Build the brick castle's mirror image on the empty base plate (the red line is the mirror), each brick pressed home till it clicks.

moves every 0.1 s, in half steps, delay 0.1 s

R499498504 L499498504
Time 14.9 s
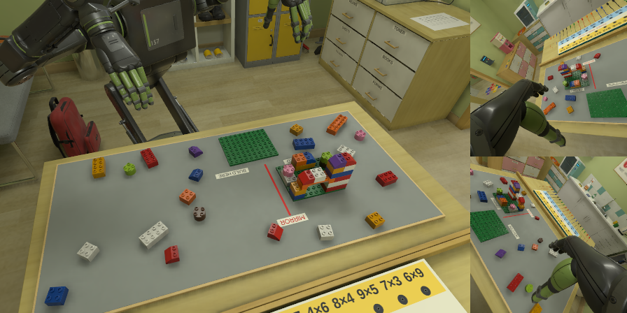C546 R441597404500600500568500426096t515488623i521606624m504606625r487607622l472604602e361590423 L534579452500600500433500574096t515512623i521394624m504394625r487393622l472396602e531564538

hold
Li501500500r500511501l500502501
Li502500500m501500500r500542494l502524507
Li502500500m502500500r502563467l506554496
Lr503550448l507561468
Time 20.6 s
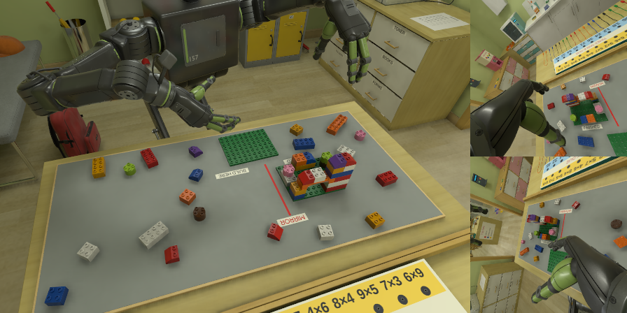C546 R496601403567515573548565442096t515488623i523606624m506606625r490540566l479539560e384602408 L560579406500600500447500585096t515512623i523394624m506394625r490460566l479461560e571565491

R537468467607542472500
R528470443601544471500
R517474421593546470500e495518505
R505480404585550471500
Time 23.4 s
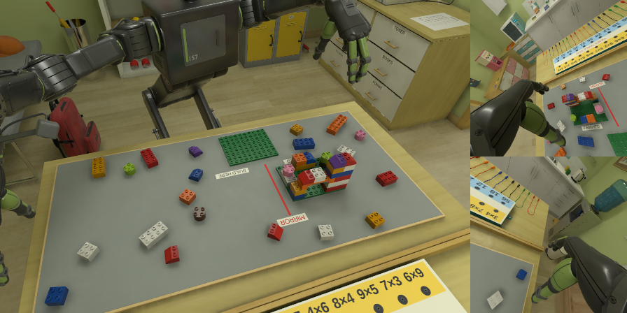C546 R412607309498600499506499400096t515488623i523606624m506606625r490540566l479539560e396587403 L560579406500600500447500585096t515512623i523394624m506394625r490460566l479461560e571564491

hold
R499498504
hold
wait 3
R501494506
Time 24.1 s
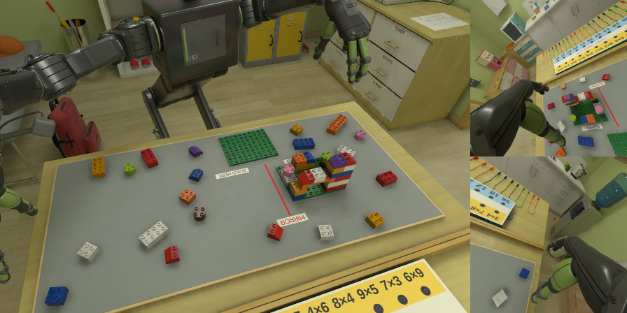C546 R412607310500600500504500400096t515488623i523606624m506606625r490540566l479539560e396587403 L560579406500600500447500585096t515512623i523394624m506394625r490460566l479461560e571564491

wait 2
R501496504
hold
Rt500503501i500496501m500496500
R499512504t500512501i500485501m500488500
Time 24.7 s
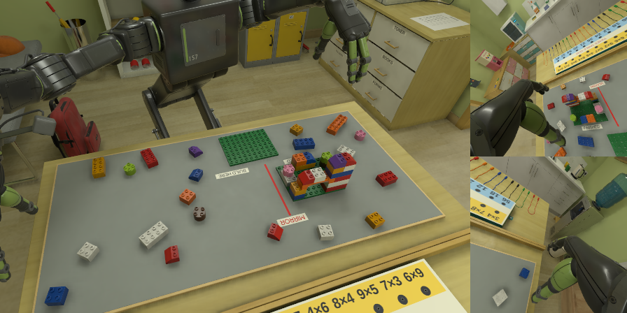C546 R412607310500600500504500400096t515488623i523605624m506606625r490540566l479539560e396587403 L560579406500600500447500585096t515512623i523394624m506394625r490460566l479461560e571564491

R499532504m500488500
R499552504t500512500i501489500m500488500
R502566502t500511500i501489500m500488500
R501576504t500513500i500488500m500488500
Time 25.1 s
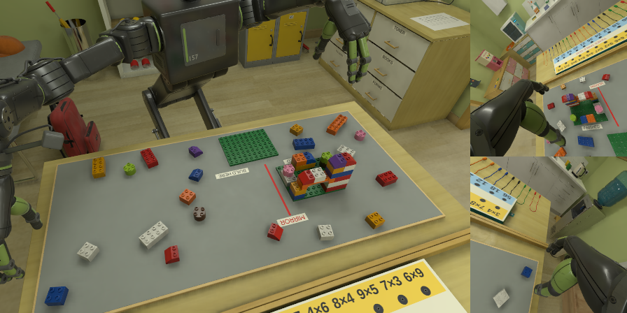C546 R412616310500600500504500400073t515502624i524589626m506591625r490540566l479539560e393591404 L560579406500600500447500585096t515512623i523394624m506394625r490460566l479461560e571564491

R501584504t500507500i500496500m500493500
R499586504t500510500i499498500m500496500r500500499l500500499
R499584504t500501500i500498500m500498500r500499500
R499574504i500499500m500499500e492522503
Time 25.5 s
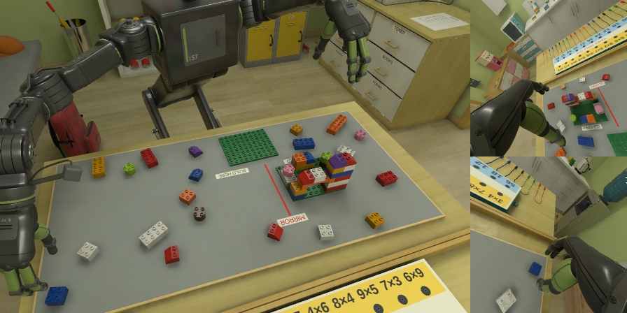C546 R412635310500600500504500400052t515514624i523581626m506582625r490540566l479539560e388599405 L560579406500600500447500585096t515512623i523394624m506394625r490460566l479461560e571564491

R501564504t501515498i500491499m500491498r500500499l500500499
R501544504t500502500i500499500m500497500r500501500l500500501
R501522504l500500501
R499506504
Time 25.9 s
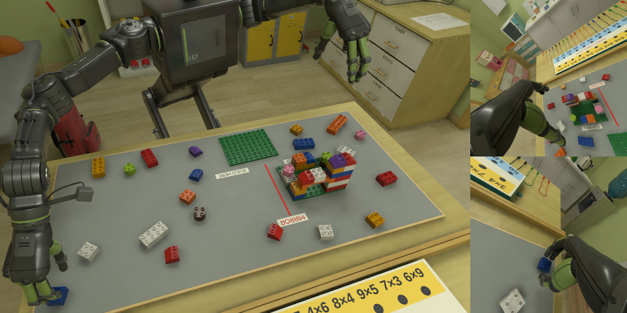C546 R412648311500600500504500400041t515520624i524576625m506576625r490540566l479539559e386604407 L560579406500600500447500585096t515512623i523394624m506394625r490460566l479461560e571564491

Ri500501500
hold
R502496502
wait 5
R493504491502498500500
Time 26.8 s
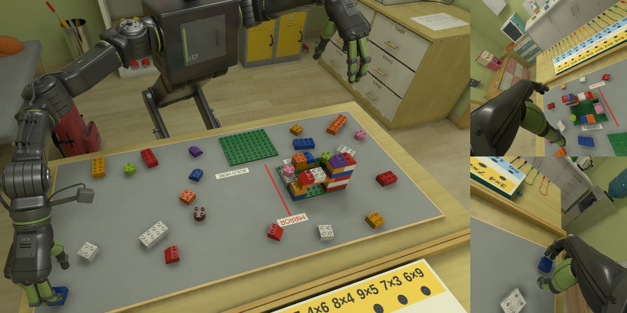C546 R412648311500600500504500400048t515515624i524578626m506578625r490541566l479539560e386604407 L560579406500600500447500585096t515512623i523394624m506394625r490460566l479461560e572564491

R487510480502496500500
R488510480500496500500
R490508485498496500500t500501500i500499500m500499500
R493512493t500506499i500497499m500497499r500500499l500500499
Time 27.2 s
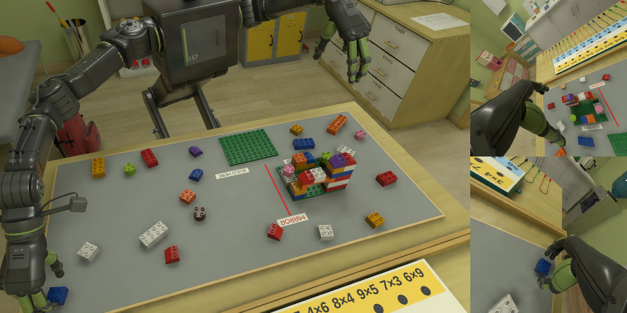C546 R410651306500600501507501400048t515515624i524578626m506578625r490541566l479539560e391605405 L560579406500600500447500585096t515512623i523394624m506394625r490460566l479461560e571564491

R498516502t500503500i500497500m500497500r500499500l501500500
R499514504t501510499i500495500m500495499r500500499l500500499
R502508502t500502500i500497500m500497500r500500501l501500500
R502504502t500509498i500495499m500496499r500500499l500500499
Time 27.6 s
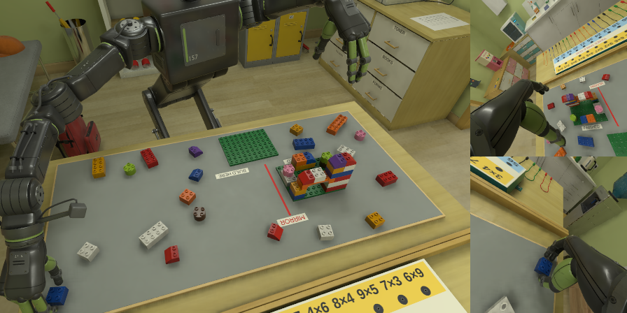C546 R409654306500600500507500400036t516522624i524574625m506573625r490540566l479539559e392606404 L560579406500600500447500585096t515512623i523394624m506394625r490460566l479461560e571564491

R501502504t499502501i500496500m500497501r500500501l500500501
Rt500509501i500490501m500489501
Rt500497501i500501501m500492501
R499498504t501512496i499495498m500495497r500500498l500500499
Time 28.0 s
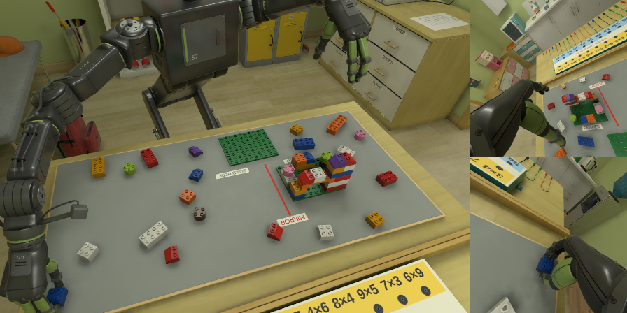C546 R409655306500600500507500400028t515526625i524569626m506569626r490540566l479539560e392607404 L560579406500600500447500585096t515512623i523394624m506394625r490460566l479461560e571564491

Rt503529488i498488495m500490493r500500497l501500497
Rt504540482i498483494m499486492
Rt504536484m499484493r500500497l501501497
R500492502t504536484i498479494m499481493r500500497
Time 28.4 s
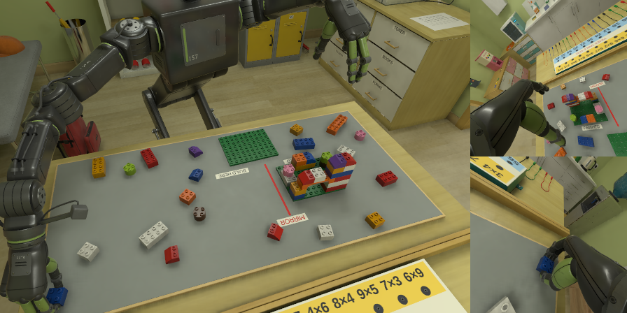C546 R409655306500600500507500400025t515529623i523569625m506569624r490540564l479539557e392607404 L560579406500600500447500585096t515512623i523394624m506394625r490460566l479461560e571564491

R501486504l500500498
R512478514m500481492r500500497l500500498
R525472526
R547468543500498500500t504537483r500500497l500501498
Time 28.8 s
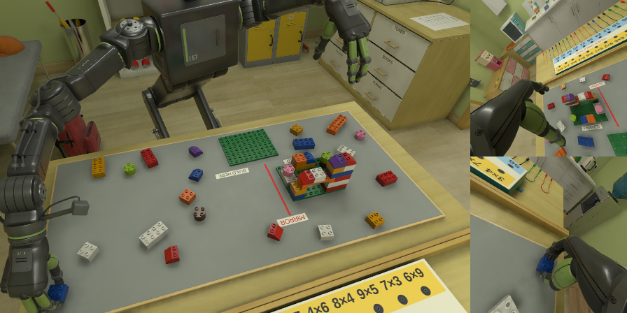C546 R411653307500600500507500400025t515528624i524568625m507569625r491540560l479540554e391606405 L560579406500600500447500585096t515512623i523394624m506394625r490460566l479461560e571564491

R565468561500496500500
R577470573500496500500r499501498l500501498e468486516
R586474580502496500500
R590476583502494500500
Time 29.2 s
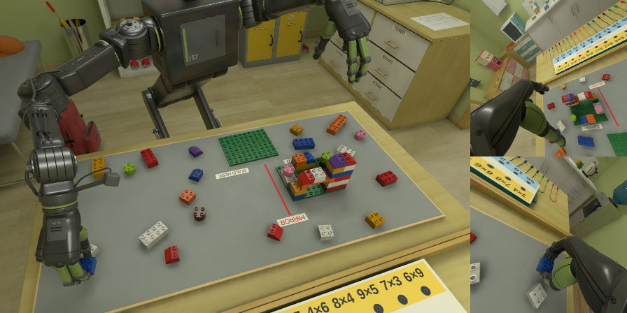C546 R426646321500600500510500400025t515528624i524568625m507569625r490541558l479541552e383604409 L560579406500600500447500585096t515512623i523394624m506394625r490460566l479461560e571564491

R590480583t505537483r500501499l500501499
R590484583500496500500
R592488583502494500500
R590490583502494500500r500501499
